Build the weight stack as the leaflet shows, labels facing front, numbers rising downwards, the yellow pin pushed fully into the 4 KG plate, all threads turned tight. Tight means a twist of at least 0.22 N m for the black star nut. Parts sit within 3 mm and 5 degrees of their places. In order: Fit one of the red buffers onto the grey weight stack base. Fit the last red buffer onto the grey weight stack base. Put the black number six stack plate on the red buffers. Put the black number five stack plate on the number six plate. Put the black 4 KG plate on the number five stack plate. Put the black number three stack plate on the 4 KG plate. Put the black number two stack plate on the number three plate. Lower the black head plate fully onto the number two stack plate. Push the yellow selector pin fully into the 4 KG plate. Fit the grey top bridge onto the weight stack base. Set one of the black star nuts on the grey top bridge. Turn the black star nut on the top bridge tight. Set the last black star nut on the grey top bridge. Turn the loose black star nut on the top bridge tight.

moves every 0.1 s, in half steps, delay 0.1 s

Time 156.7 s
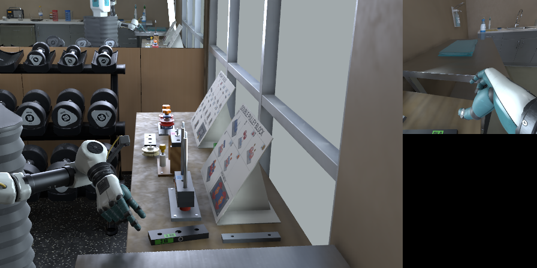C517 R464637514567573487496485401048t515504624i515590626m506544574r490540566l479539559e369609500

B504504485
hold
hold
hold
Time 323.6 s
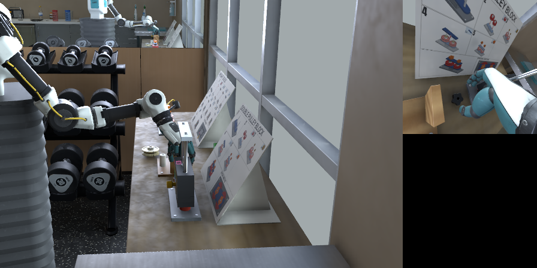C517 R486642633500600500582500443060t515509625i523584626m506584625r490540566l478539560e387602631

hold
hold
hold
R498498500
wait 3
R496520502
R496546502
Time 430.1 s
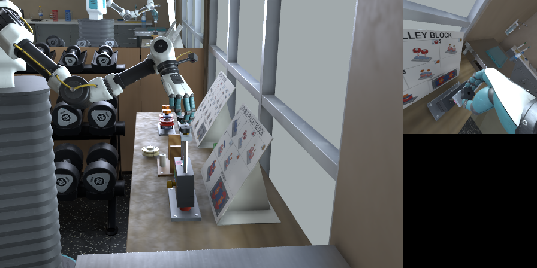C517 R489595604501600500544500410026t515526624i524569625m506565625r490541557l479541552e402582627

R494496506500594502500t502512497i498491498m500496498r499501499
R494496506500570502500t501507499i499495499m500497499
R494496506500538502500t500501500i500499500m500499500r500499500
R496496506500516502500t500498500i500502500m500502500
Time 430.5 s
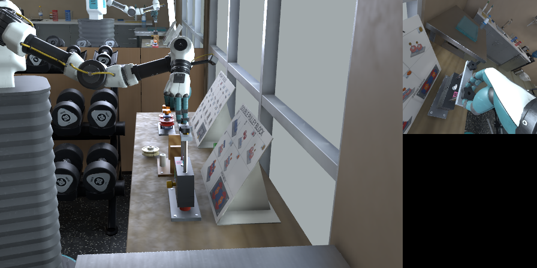C517 R489595605500600500489500401026t515526624i524570625m506565625r490542556l478542551e413569641

Rt500496500i500504500m500504500
R496496504t500491500i500509500m500511500r500500502l500499501
Ri499509500m500512500r500501504l500499503
Ri499504500m500507500r500500505l500499503
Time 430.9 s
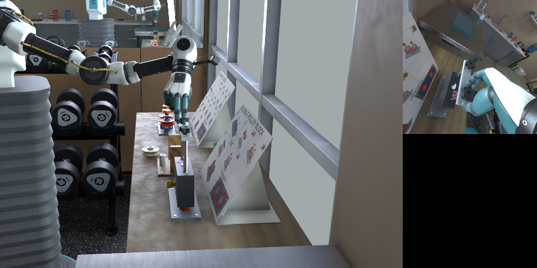C517 R488595605500600500485500401040t515520624i524577626m506573625r490541558l478541552e414566643

Ri500499500l501499505
R496496500500496500500l500500503
R496496500500472498500r500500502l500500503
R494496500500442498500r500500502
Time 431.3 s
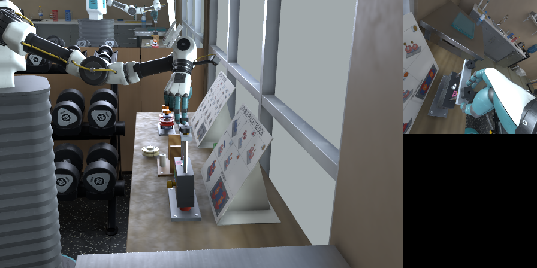C517 R489595605500600500487500401046t515516624i524578626m506578625r490541562l478540556e414567642

R494496498500410500500l500500502
R496496498500392500500r500500502
R496496498500380500500r500500502
R498496500500374500500l501499501
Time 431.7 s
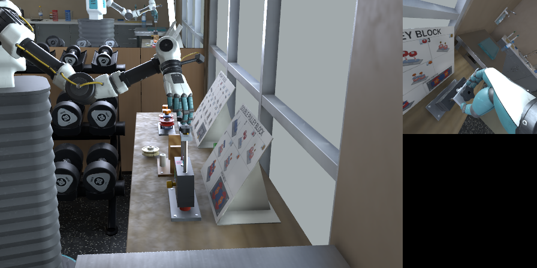C517 R488596605500600500545500411046t515516624i524577626m506578625r490541565l478540559e405580632

R498494500502372500500
R500494502502370500500
R500494502502378498500
R500494504502388498500
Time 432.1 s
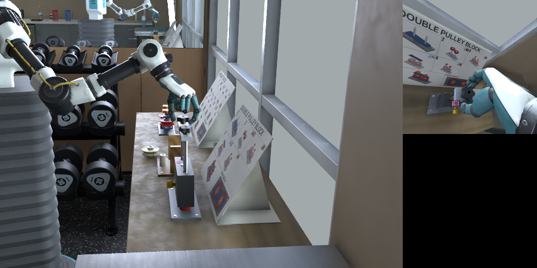C517 R488596604499600499597501474046t515516624i524577626m506578625r490541566l479539559e392580608

R500494502504398498500
R500494502504404500500
R502496500502406500500
R502496500502412500500t500508500i500491500m500492500
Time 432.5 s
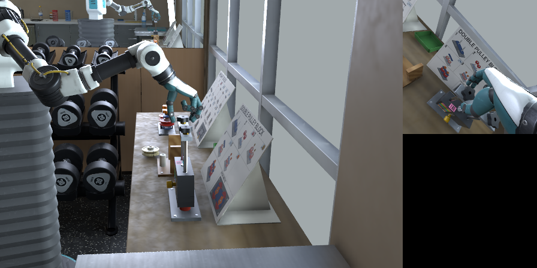C517 R489595605499600500591501541046t515516624i524577626m506578625r490541566l479539559e390570597

R500496502502432498500t501504500i499497500m500498500
R498496504502456498500t500501500i499498500m500499500
R496496504500478498500t500504500i500494500m500495500
Rt500504500i500494500m500495500
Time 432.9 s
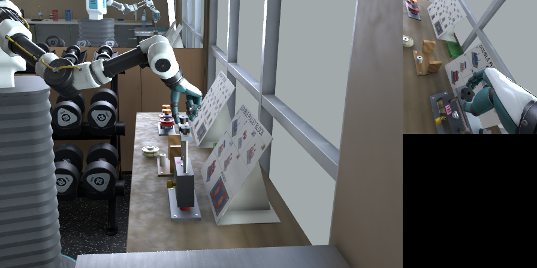C517 R489596605500600501567499574039t515520624i523573626m506575625r490541566l479539559e399565603

Ri500494500m500495500
Rt500501500
Rt501511497i499493498m500495498r500500499l500500499
R496496500500510500500t501516496i499490497m500494497r500500497l500500497
R496496498500538502500t501511498i499493498m500496499l501500497
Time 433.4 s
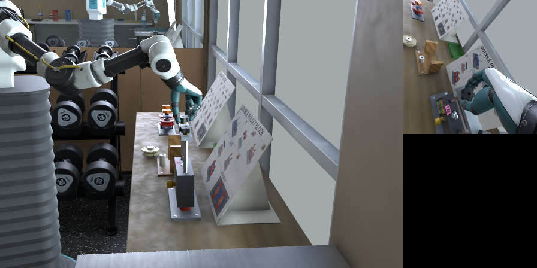C517 R489595605500600500566499575029t515524624i524568626m506568625r490540565l479539559e400565604

R494494500500568500500t501513497i499491498m500496499r500500497
R494494500500586500500t502514496i498490497r500500497l501501498
R494496502500592500500i498489497l500500498
R494496502500598500500t503514496i498488497m500494498r500500497l500500498
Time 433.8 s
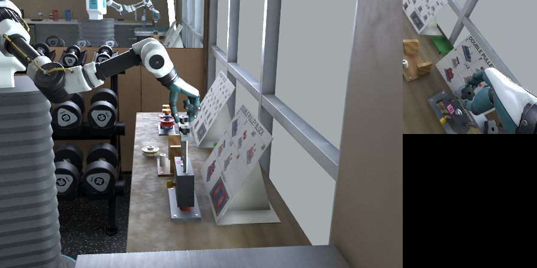C517 R489596605500600500588500547026t514526624i525568626m506566624r491540562l479540556e392569597

R494496504500606500500t502515496l500500498
R494496502500612500500t502516496i498487497m499493498r499501497l500501498
R494496502500618500500t502515496l500501498
R494496504498622502500t503514496m500494498l500501498
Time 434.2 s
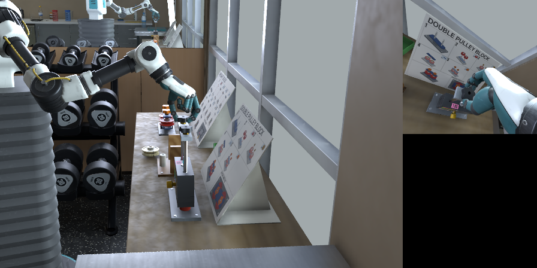C517 R489596604500600501598500481025t515527624i525568626m506566624r490540559l479540553e390577602

R494496504500624502500t502513497i497488497m500496499r500501498
R494496504500622504500t501512497i497489497m500497499l500501499
R494496506500620504500t501511497i498490497r500501499
R494496506500612504500t501510498i498491498m500498500r500502499
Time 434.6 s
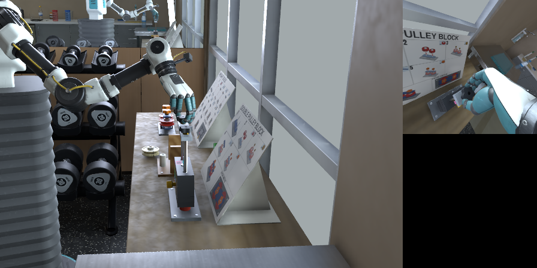C517 R489596604501600501555500416025t515526624i524568626m506565624r490542556l478541551e401582625

R494496506498598502500
R494496506498572502500t501506499i499494499m500499500r500501500
R494496506500542502500t500501500i500499500r500499500
Rt500498500i500501500m500502500
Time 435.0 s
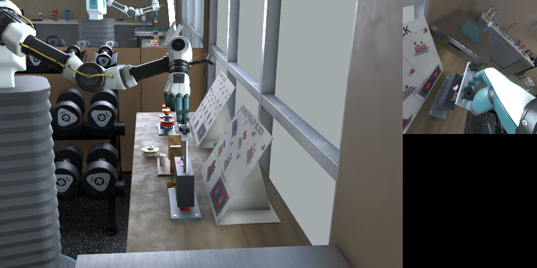C517 R489596605501600500493500400026t515526624i524568626m506565625r490543556l478542551e412570640

R494496504502504502500t500496500i500503500m500504500r500499500
Rt500492500i499509499m500508500r500499502l500499501
Rt500492500i499510499m500510500
R496496504500500500500i499507499r500499506l501498505
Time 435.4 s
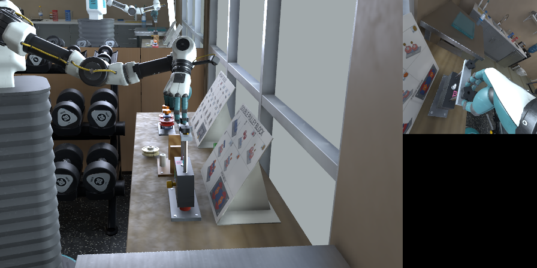C517 R488595605500600500485500401034t515522624i525573626m506570625r490542556l478542551e414567642

Ri499501500r500499504l501499503
R496496502500498500500m501501500l501498504
R496496500500476500500i500498500r500500502l501499503
R496496500500446500500
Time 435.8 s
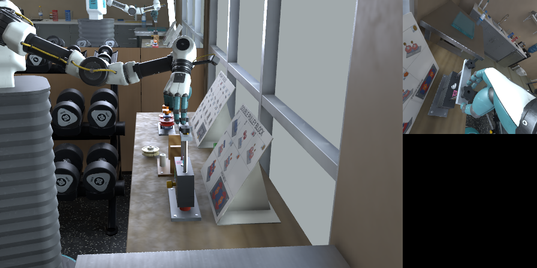C517 R488595605500600500486500401046t515516624i523578626m506577625r490540561l479539555e414567642

R496496498500416498500r500500502l500500502
R496496498500396498500r500500502
R496496498500382498500l500500501
R498496500500376500500r500500502l500500501
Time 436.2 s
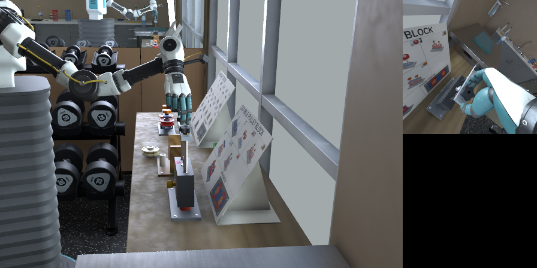C517 R488596605500600500533500406046t515516624i524577625m507577625r490540564l479539558e405579632

R500496500500372500500
R500494502500374500500
R498494502502380498500
R498494504502390498500
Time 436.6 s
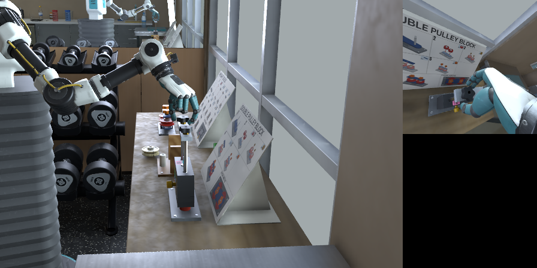C517 R489596604499600499592500461046t515516624i524577625m507577625r490540566l479539559e393581609

R500494502502398500500
R502494502502402500500
R502494502504406500500
R500496500504412500500t500507500i500493500m500494500
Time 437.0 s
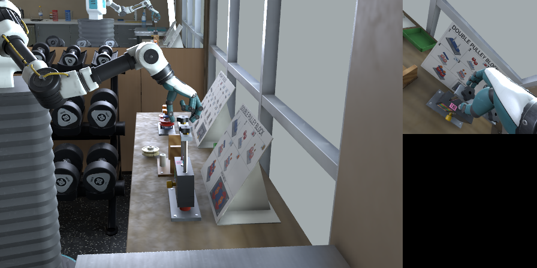C517 R489596605499600499596501530046t515516624i524577625m507577625r490540566l479539559e390571597

R500496502502430498500t500503500i500498500m500499500
R498496504500454498500t501514498i499494499m499494499r500500498l500501499
R498494504500478498500t500504500i500495500m500496500r500500501l500501500
R496494502i500496500l500500501
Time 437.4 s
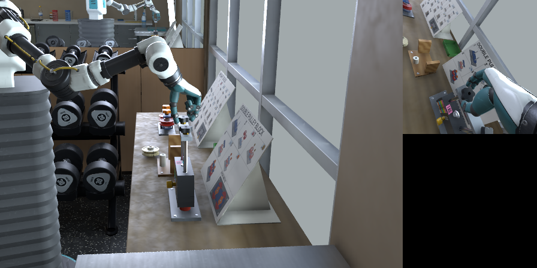C517 R489596605500600500571500570037t515522624i524573625m506574625r490540565l479539559e398566602

Rt500496501i500497501m500497501
Ri500496500m500496500
Rt500507499m500498499r500500499l500500499
R496498500500506500500t501520495i499492497m500493497r500500497l501500498
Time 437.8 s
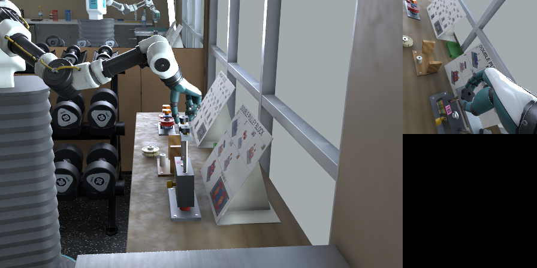C517 R489595605500600500569499572032t515521625i524568626m506568625r490540566l478539560e399566603

R496498500500534502500t502530490i498487495m499489495l501500497
R494496500500564500500t502520494i499490497m499494498r500500497
R494496502500584500500t502518496m500494499r500500497l501500497
R496494502500590498500t502516496i498489498
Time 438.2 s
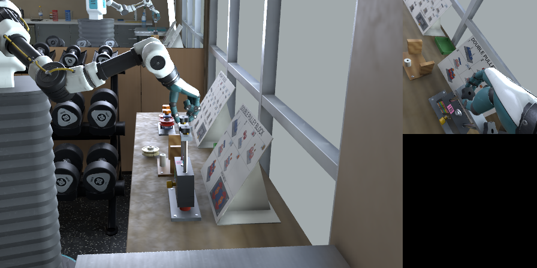C517 R489596604500600500586500551025t515527623i524568625m505566624r491540563l479539557e394568599

R496496502500596500500m500493498r499500497l501501498
R496496504500604500500t502516495r499500497l500500498
R496498504500614500500t502515495i498490497l500500498
R496496502500618500500t502513497m500494498r500501497l500500498
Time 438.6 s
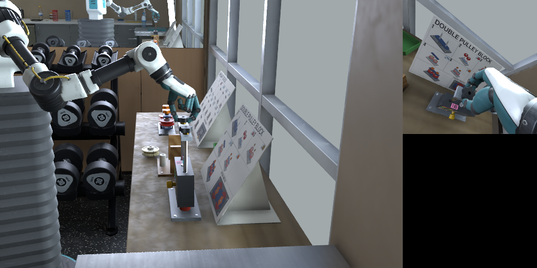C517 R489596605500600500599500489025t515527624i524568626m506566624r490540560l479539554e389575599

R496496502500620502500t501512497m501495498l500501498
R494496504500622502500
R494496504500620502500i498491498r500501499l500501499
R494496506500620502500r500501499l500501499
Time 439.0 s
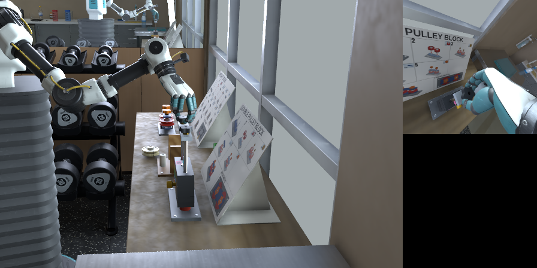C517 R489596605501600501562500421025t515527624i524568625m506566624r490541557l479540552e398583620

R494496506500610502500
R494496506498596502500
R494496506500572502500t501508498i499494498m500497499
R494496506500542502500t500501500i500499500m500499500
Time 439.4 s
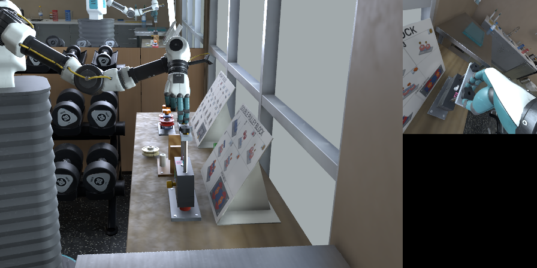C517 R489596605501600500498500400025t515527624i524568626m506566624r490542556l478541551e410573639

Rt500498500i500502500m500501500
Rt500496500i500503500m500503500
R494496504502500502500t500492500i499507500m500508500r500499502l500499501
Rt500491500i499508499m500511500r500498503l500499503
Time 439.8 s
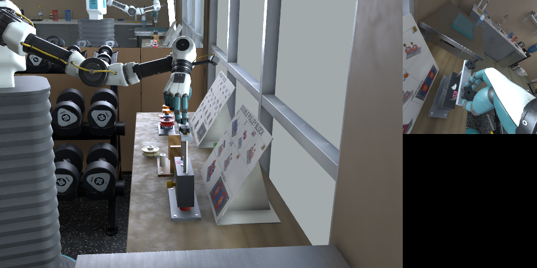C517 R488596605501600499485500401032t515524624i525572626m506569624r490542556l478541551e414568642

Rt500494500m500507500r500499506
Ri500502500m500503501l501499506
R496498500500498500500i500499500r500500503
R496498500500476500500r500500502l500500503
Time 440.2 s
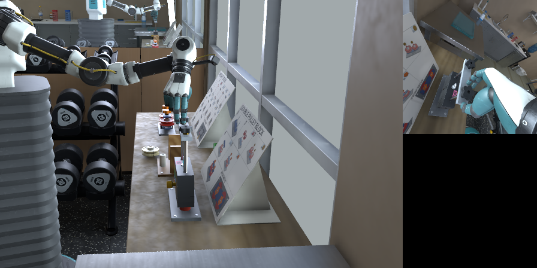C517 R488596605500600500485500401046t515517624i524579625m506578625r490540562l479539556e414567642

R496498498500446500500i500499500r500500502l500500502
R496496498500416500500r500500502
R496496498500396500500r500500502
R496494498500384500500
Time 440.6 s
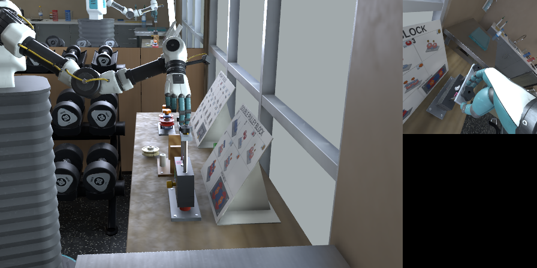C517 R488596605500600500524500403046t515517624i524577625m506578625r490540565l478539559e409576637

R498496500500376500500
R500494500500372498500
R500496502502372500500
R498494502502376500500
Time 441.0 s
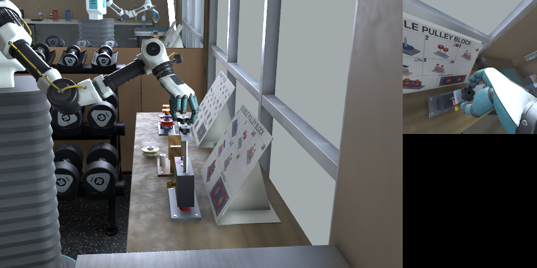C517 R489596604500600499587500451046t515517624i524577625m506578625r490540566l479539559e396583616

R498494504504386500500
R500494502504396498500
R502494502504402498500
R502494500502408498500
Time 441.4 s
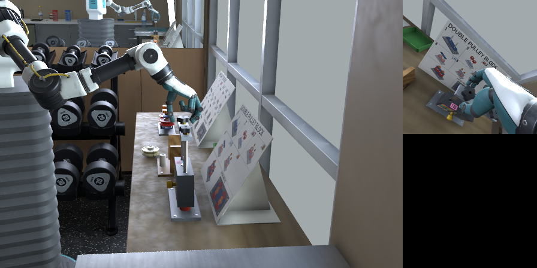C517 R489596605499600499597501524046t515517624i524577625m506578625r490540566l479539559e389573598

R500494502502416500500t500509500i500491500m500490500
R500496502502436500500t500505500i500498500m500497499
R498496504502460500500t500501500i500498500m500498500
R496496502500482500500t500503500i500495500m500495500
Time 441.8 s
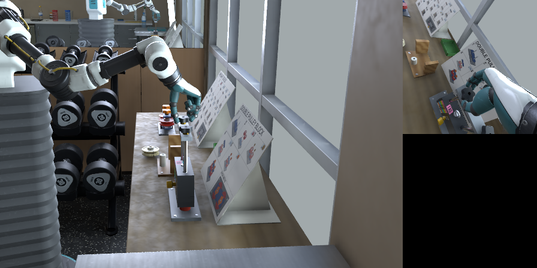C517 R489596605500600500574500568036t515522624i524573625m506572625r490540566l479539559e397567601

Ri500495500m500496500
Ri500495500m500495500
Rt500504500i500497500m500497500
Rt500508499i499495499m500495499
R498496500500512498500t501519494i498490497m500491496r500500497l500500498
